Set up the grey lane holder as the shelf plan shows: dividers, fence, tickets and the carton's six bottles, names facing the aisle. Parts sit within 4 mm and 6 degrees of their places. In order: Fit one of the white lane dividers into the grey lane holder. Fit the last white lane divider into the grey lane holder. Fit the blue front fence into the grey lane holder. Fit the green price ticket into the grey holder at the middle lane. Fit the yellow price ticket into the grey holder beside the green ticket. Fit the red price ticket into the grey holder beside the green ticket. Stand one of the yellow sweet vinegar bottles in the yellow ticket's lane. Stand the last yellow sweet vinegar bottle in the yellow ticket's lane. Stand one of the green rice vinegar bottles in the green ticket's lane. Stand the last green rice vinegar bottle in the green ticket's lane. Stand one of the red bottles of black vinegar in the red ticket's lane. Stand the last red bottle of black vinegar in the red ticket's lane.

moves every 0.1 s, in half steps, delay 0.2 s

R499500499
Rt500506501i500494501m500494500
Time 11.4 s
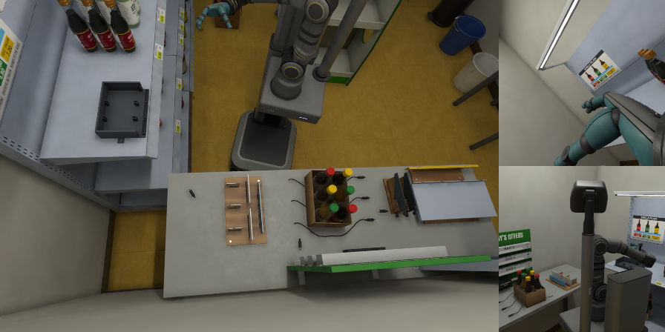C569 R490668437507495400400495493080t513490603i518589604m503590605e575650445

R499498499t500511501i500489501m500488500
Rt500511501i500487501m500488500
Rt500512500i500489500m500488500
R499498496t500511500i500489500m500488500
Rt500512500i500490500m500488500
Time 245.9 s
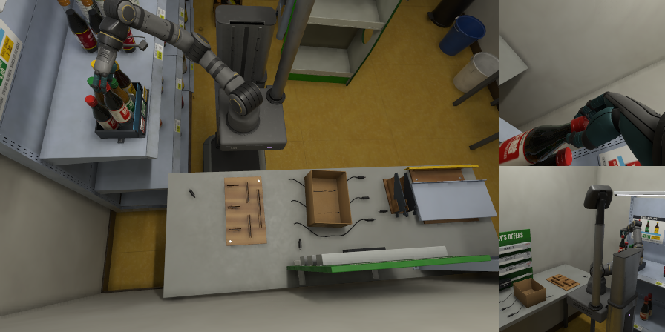C569 R410676376468591472483466408023t514520606i518555606m503556607e472700441

hold
hold
hold
hold
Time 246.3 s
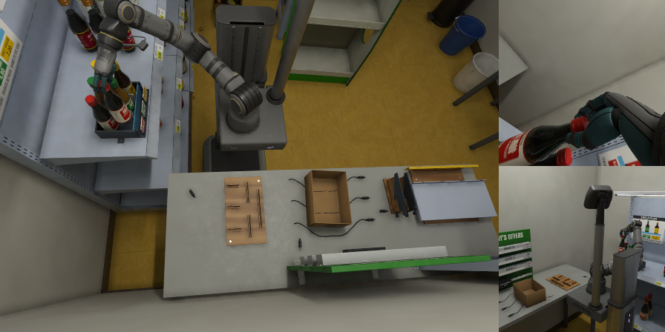C569 R410676376468591472483466408023t514520606i518555606m503556607e472700441

hold
hold
hold
hold
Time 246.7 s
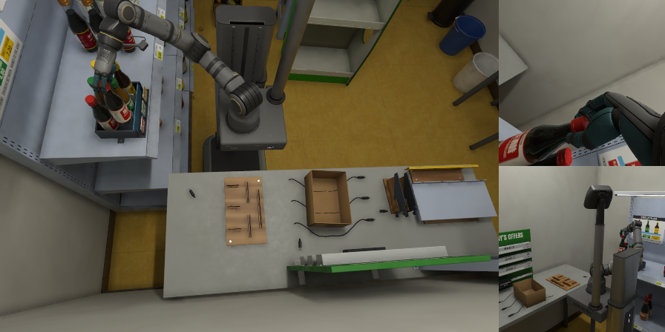C569 R410676376468591472483466408023t514520606i518555606m503556607e472700441

hold
hold
R502496499
R500496500
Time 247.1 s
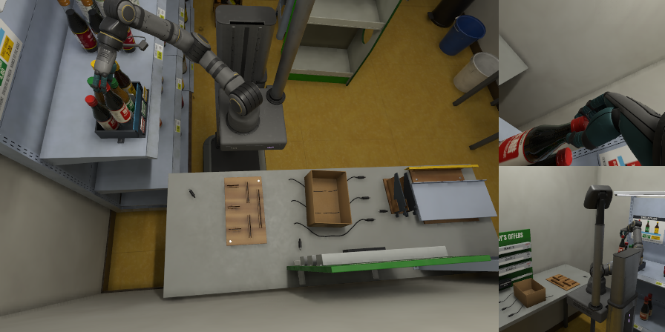C569 R410676376468591472483466408023t514520606i518555606m503556607e472700441

R498496501503498501500
R498498501503496501500
R496498502503494501500e501492497
R495498503e502492499
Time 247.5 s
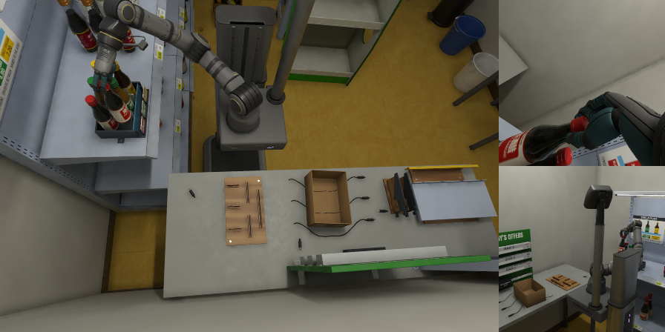C569 R410676376468591473484466407023t514520606i518555606m503556607e471699441

R495498503503496501500e501492497
R495498503503496501500e504492498
R497498499503496501500e507490501
R497496499
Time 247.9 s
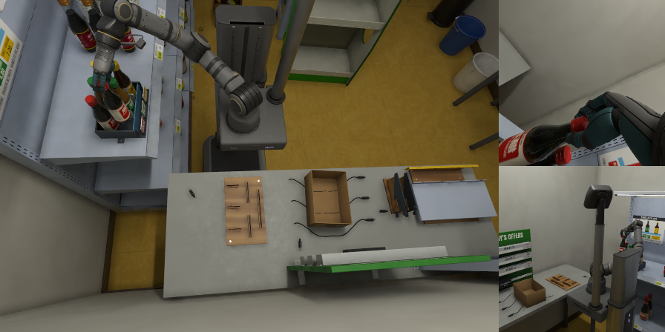C569 R409676377468591473486467406023t514520606i518555606m503556607e471698440

R500496500501498502500
hold
hold
hold
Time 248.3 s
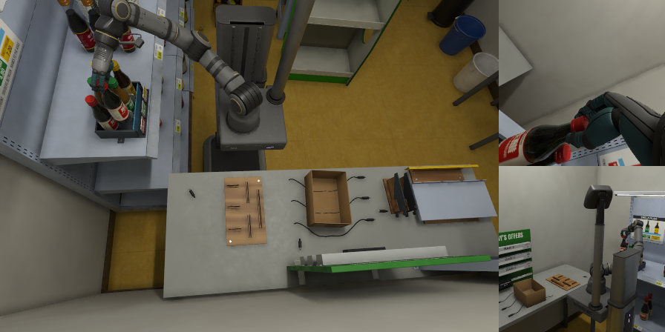C569 R408676377468591473488468406023t514520606i518555606m503556607e472697440

hold
R501506497e499508498
R501522497e499524498
R501542497e500544500
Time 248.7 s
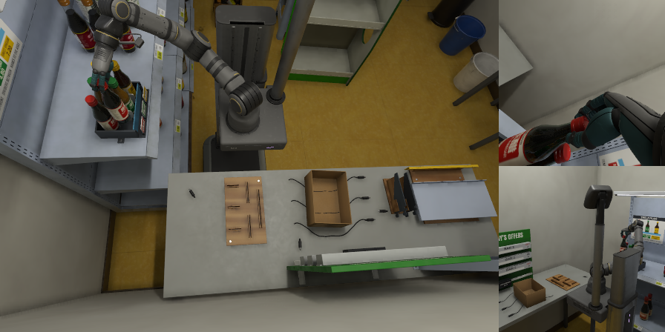C569 R408676377468591473488468406023t514520606i518555606m503556607e472697440

R504556498e502556504
R504562498e502562504
R504560498e501562502
R501552497e499556498
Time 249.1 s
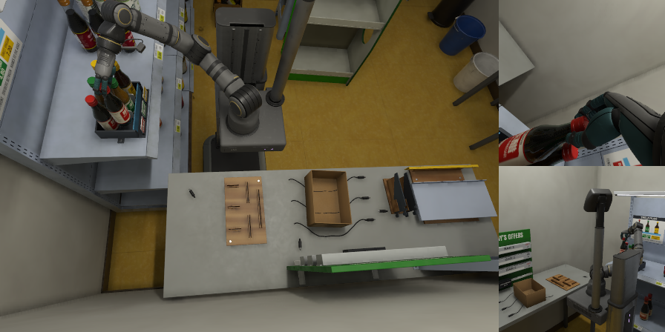C569 R408685377468591473488468406023t514520606i518555606m503556607e472706441

R501536497e499542494
hold
hold
hold
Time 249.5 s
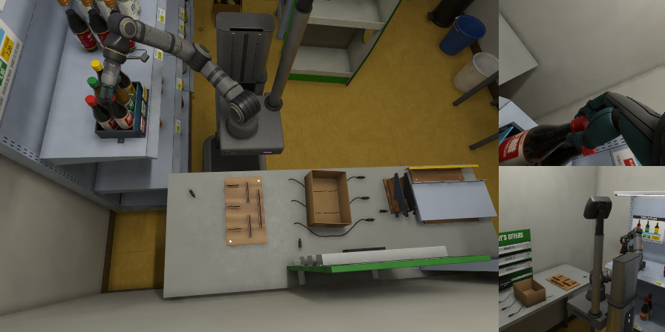C569 R408693377468591473488468406023t514520606i518555606m503556607e472714440

hold
hold
hold
hold
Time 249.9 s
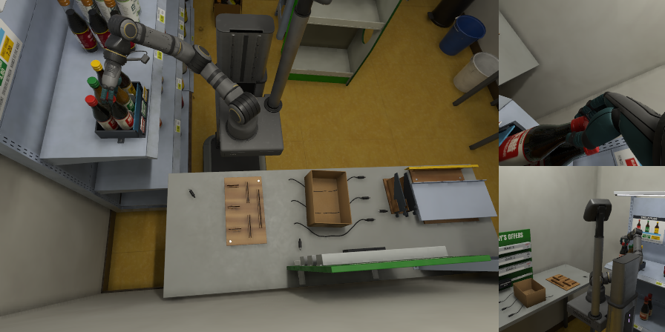C569 R408693377468591473488468406023t514520606i518555606m503556607e472714440

hold
hold
hold
hold
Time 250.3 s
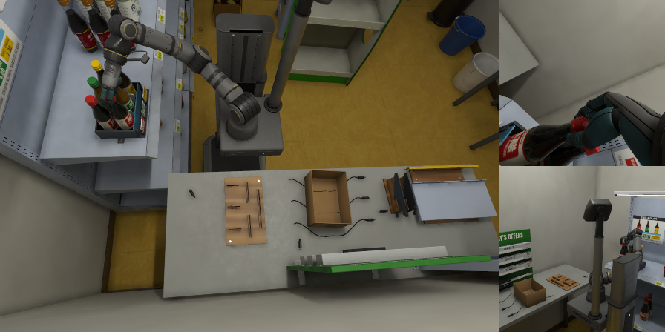C569 R408693377468591473488468406023t514520606i518555606m503556607e472714440

hold
R502498499
hold
R501500497
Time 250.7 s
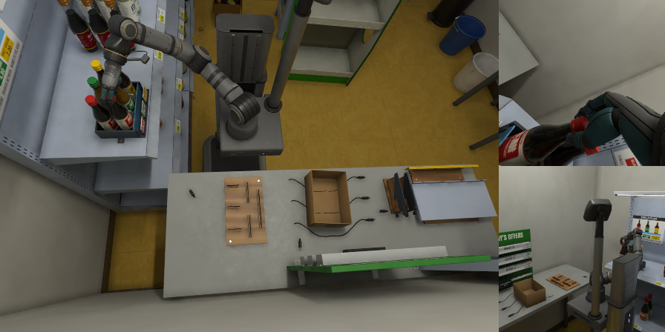C569 R408693377468591473488468406023t514520606i518555606m503556607e472714440

R500502496
R498504496
R498506496
hold
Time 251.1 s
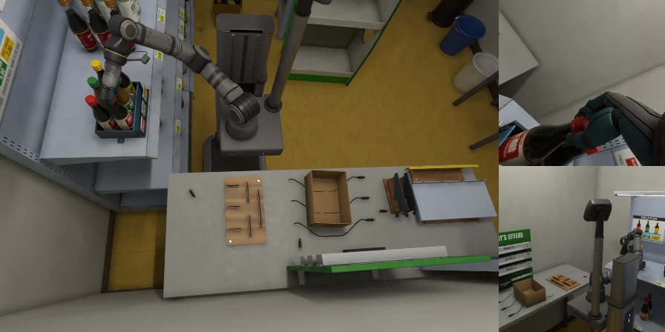C569 R408693377468591473488468406023t514520606i518555606m503556607e472714440

R501504497
hold
R502502499
hold
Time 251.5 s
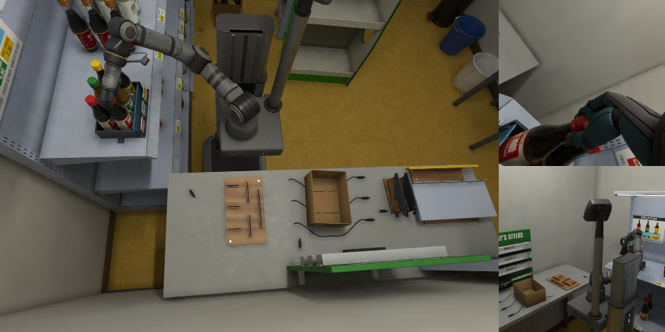C569 R408695377468591473488468406023t514520606i518555606m503556607e472715441

hold
R501500497
Re494510496
hold
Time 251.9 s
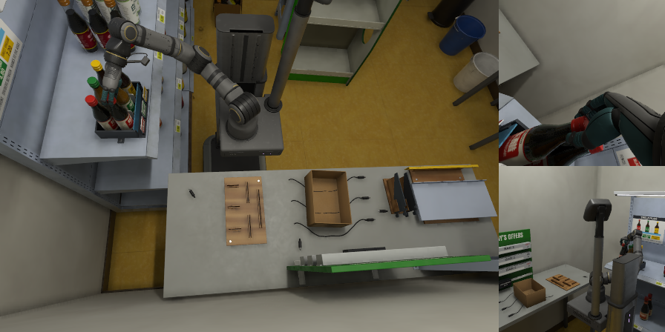C569 R408695377468591473488468406023t514520606i518555606m503556607e472715441

hold
hold
hold
hold
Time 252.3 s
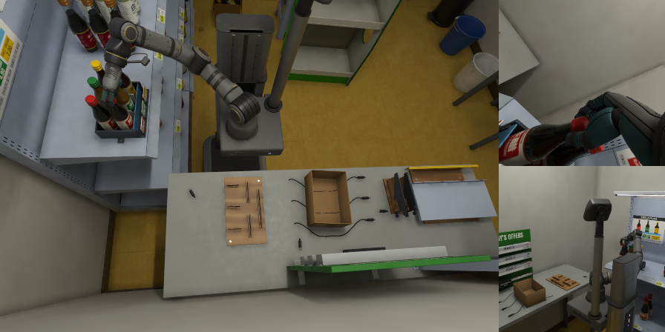C569 R408695377468591473488468406023t514520606i518555606m503556607e471716440

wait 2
R499498498e506494504
R499496498
R499494498
R499494498500502500500
R499494498
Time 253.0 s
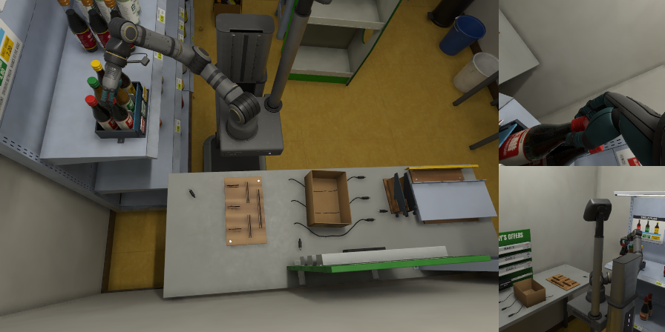C569 R408695377468591473488468406023t514520606i518555606m503556607e472715440

R499496498
R500498500
R500500500
hold
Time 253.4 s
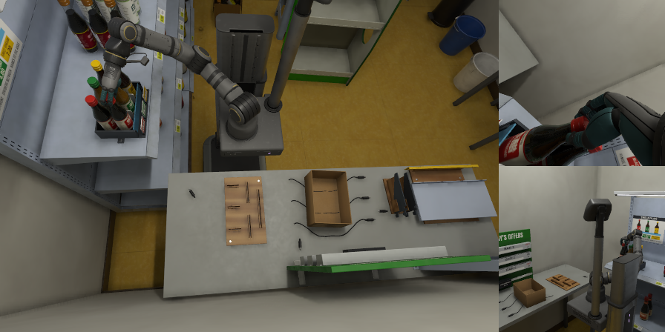C569 R407695377468591473487468406023t514520606i518555606m503556607e472715440

hold
R501500497
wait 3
R499502498e494510496
hold
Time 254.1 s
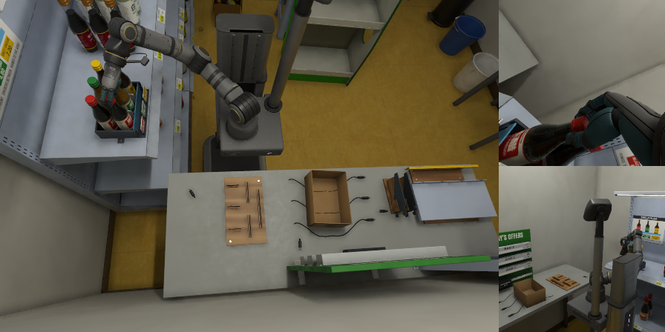C569 R407695377468591473487468406023t514520606i518555606m503556607e472715441

hold
hold
hold
R501500497
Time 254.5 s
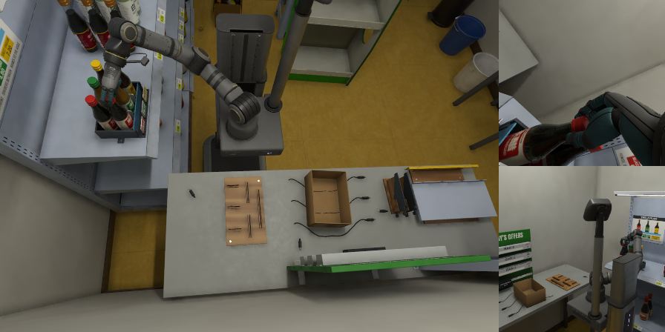C569 R407695377468591473487468406023t514520606i518555606m503556607e471716440

R501498497e506494504
R501496497e506490504
R499492498
hold
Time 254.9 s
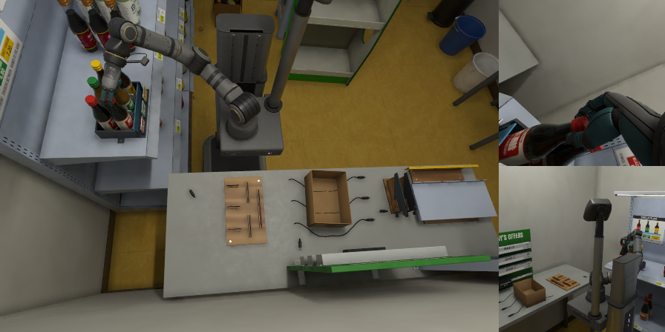C569 R407695377468591473487468406023t514520606i518555606m503556607e471715440

hold
hold
hold
hold
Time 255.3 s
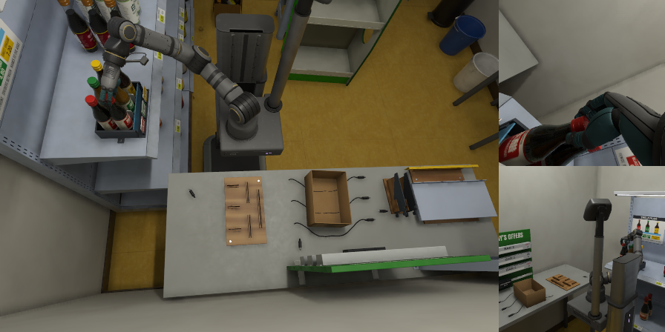C569 R407694377468591473487468406023t514520606i518555606m503556607e471715440

hold
hold
hold
R502496499
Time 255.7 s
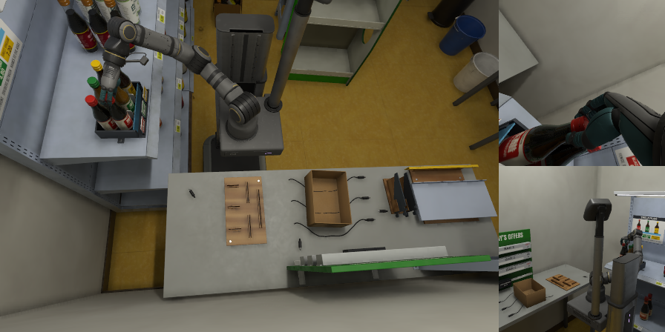C569 R407694377468591473487468406023t514520606i518555606m503556607e471715440

hold
hold
hold
hold
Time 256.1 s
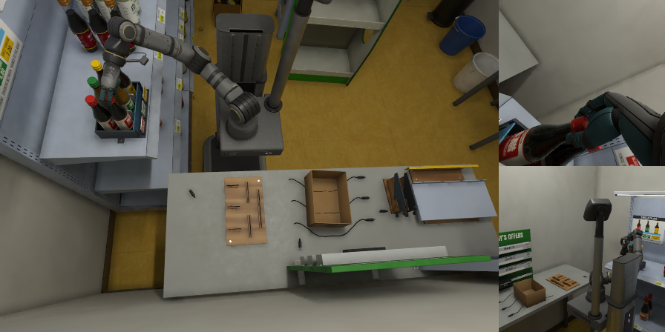C569 R407694377468591473487468406023t514520606i518555606m503556607e471715440

R501498497
R501500497
hold
R502500499
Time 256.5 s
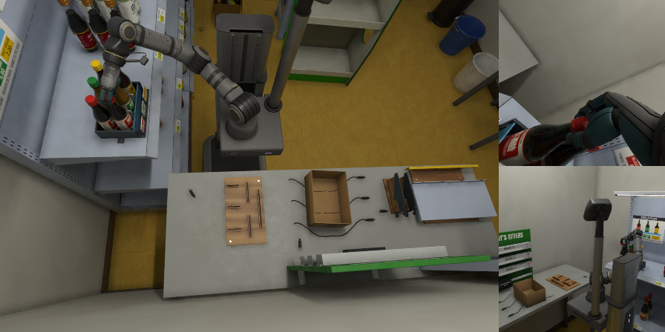C569 R407694377468591473487468406023t514520606i518555606m503556607e471715440

hold
hold
R502498499
hold
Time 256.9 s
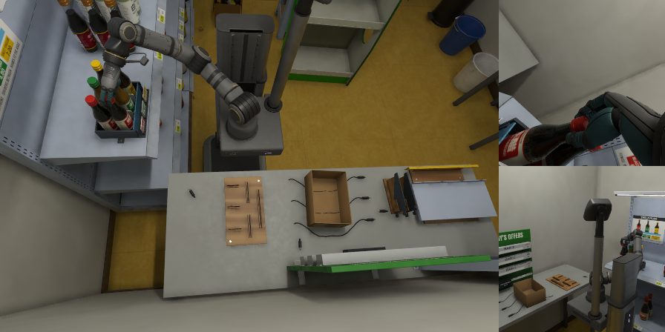C569 R407695377468591473487468406023t514520606i518555606m503556607e472715440

hold
Rt499486499i500511500m500512500
R501498497t499479498m500511500
Rt500477498i499511500m500511500
R501502497t500488498i499512499m500508499
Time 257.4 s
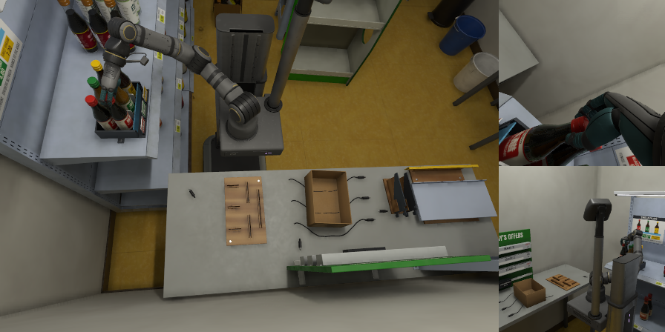C569 R407695377468591473487468406045t513507605i518564606m503565607e472715440

Rt499500500i500506500m500503499
R501502497t499507501i500501500
Rt500508501m501499499
Rt500506500
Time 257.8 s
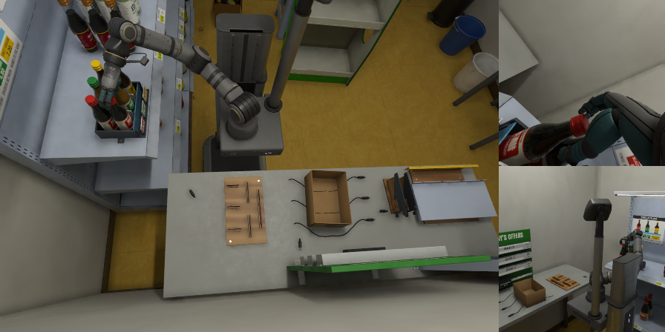C569 R407695377468591473487468406055t512502604i518571605m503570606e472715441

Ri500499500
hold
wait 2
R501470497t500495500i500506500m500507500e505468491
R503440496t500489500i500512500m500512500e514436482
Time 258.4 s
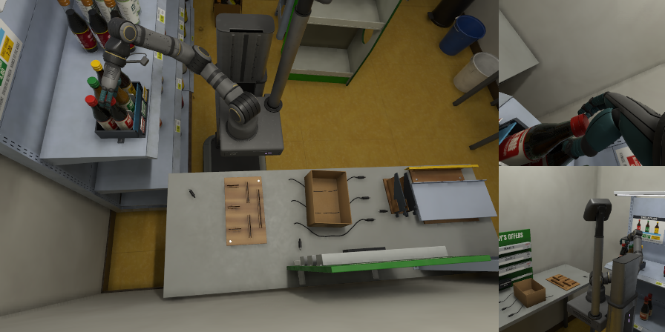C569 R407695377468591473487468406048t513508604i518569605m504569605e472715441

R505408488500498500500t500485500i500516500m500516500e514412464
R514398473t500485499i500514499m500515500
R530416439497492499500
R550448407496488497500i500503499
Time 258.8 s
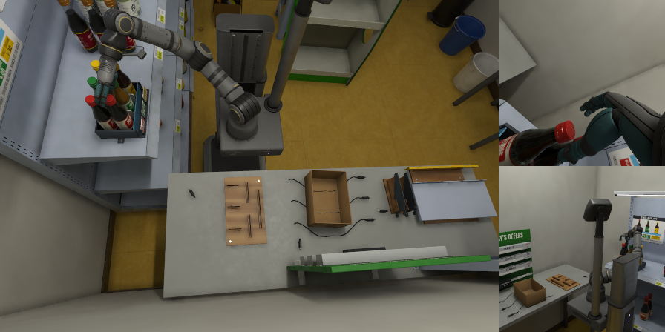C569 R407683376468591473488468406079t513494604i518586605m504585606e473703436

R565476383497486495500
R574490377497484495500
R580498376497484495500
R583498379496484497500
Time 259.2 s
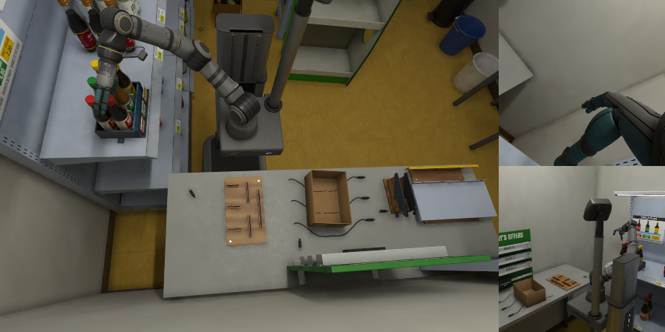C569 R418676357473591469495467406080t512490603i518589604m503590606e472698430

R587500382496484497500e489494474
R590500384496484495500
R594500387497482495500
R598498390497484495500
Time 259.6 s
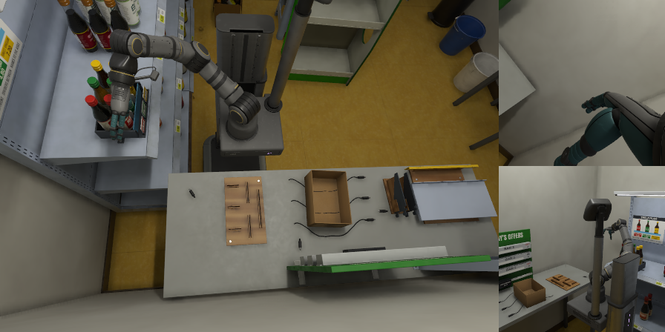C569 R433676338478591465502465406080t513489603i518589604m503590606e471696426

R601498393497484495500
R603498396497484495500
R606500399497484495500e497480453
R608500403497484495500
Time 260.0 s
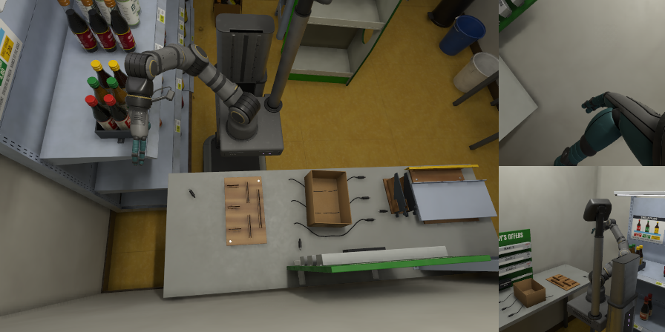C569 R447676322483591463509464407080t513489603i518589604m503590606e471693419

R613500407497484495500
R614500411498482496500
R618500413498482496500
R618500418497484495500e512476443
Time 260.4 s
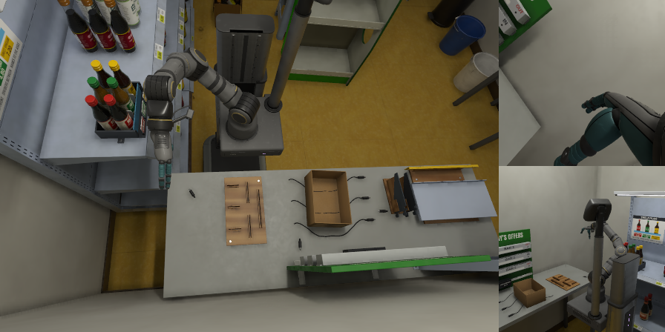C569 R468676305490591461518463409080t513489603i518589604m503590606e471689411

R617498425497484495500e514478442
R611500432497484495500e516480446
R592506446498488496500e514484460
R568512462498492496500
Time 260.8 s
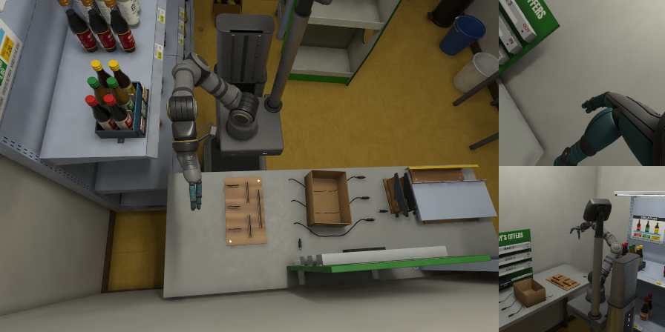C569 R485676294495591460524462411080t513489603i518589604m503590606e474685402

R539512479
hold
hold
hold
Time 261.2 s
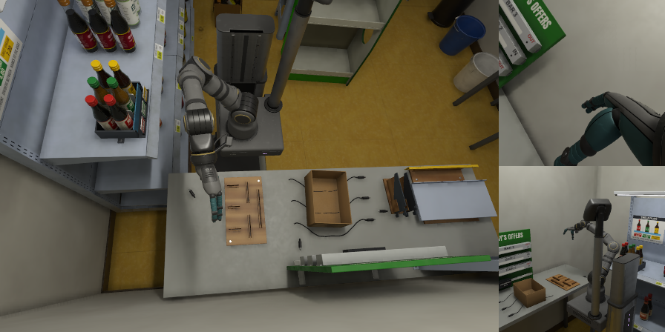C569 R494678289498591459527461412080t513489603i518589604m503590606e475683398

hold
hold
hold
R497502499
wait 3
R500500500
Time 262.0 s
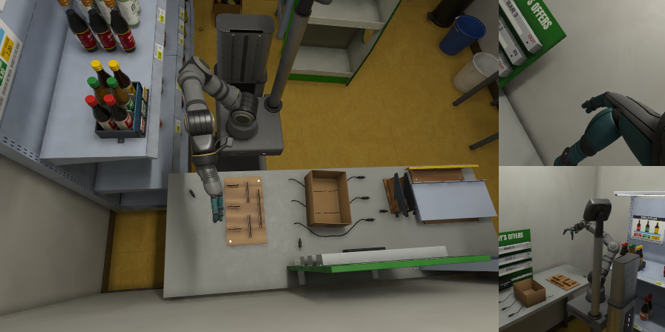C569 R494678289498591459527461412080t513489603i518589604m503590606e475683398

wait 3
E489497
E466491
E443485
E436483
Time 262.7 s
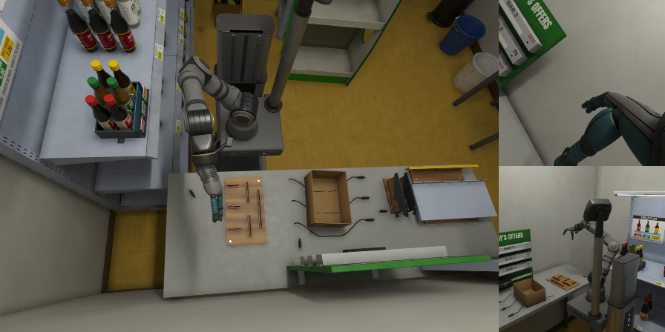C569 R494678289498591459527461412080t513489603i518589604m503590606e475683399

E452487
hold
hold
hold
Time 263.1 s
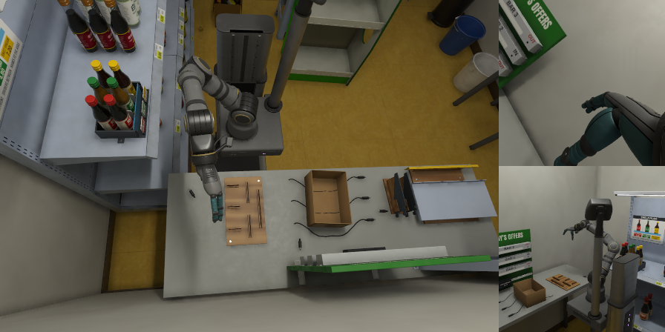C569 R494678289498591459527461412080t513489603i518589604m503590606e475683399

hold
hold
hold
hold
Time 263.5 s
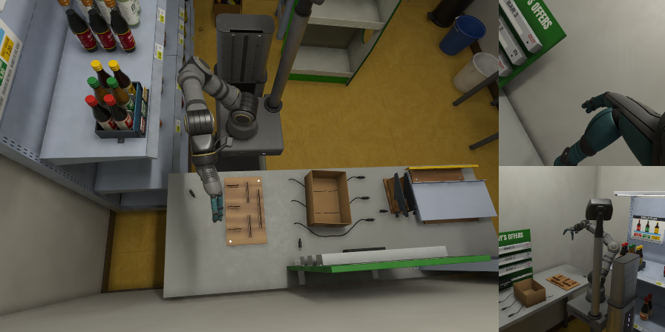C569 R494678289498591459527461412080t513489603i518589604m503590606e475683399

hold
hold
hold
hold
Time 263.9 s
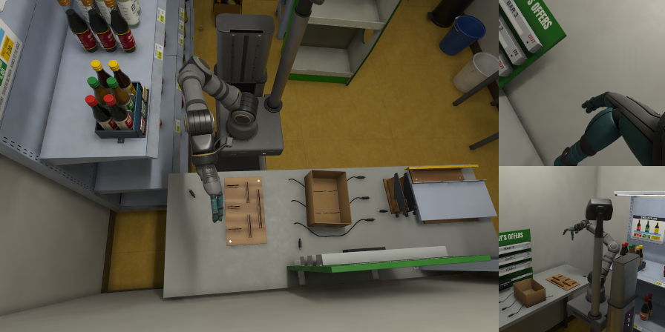C569 R494678289498591459527461412080t513489603i518589604m503590606e475683399

hold
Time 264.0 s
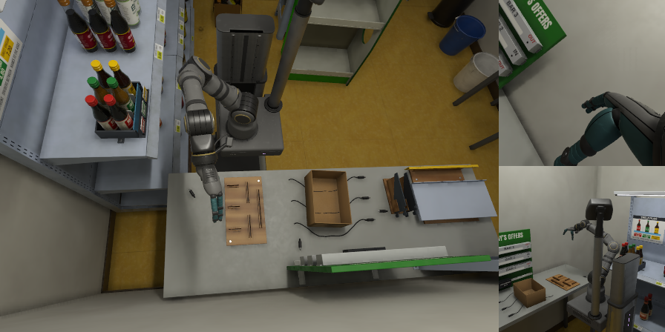C569 R494678289498591459527461412080t513489603i518589604m503590606e475683399

hold
hold
hold
hold
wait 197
done
